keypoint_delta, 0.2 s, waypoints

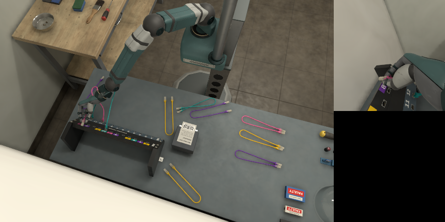R -482 1081 399, -20 40 -89, -97 2 23, 1, tips 13 35 124, 16 58 126, 6 45 62. Base. Camera 2090, -5 93 38, 100 5 0

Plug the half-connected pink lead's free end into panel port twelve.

R500506517491500503500500501t502512497i502488496m500500501 B500500500
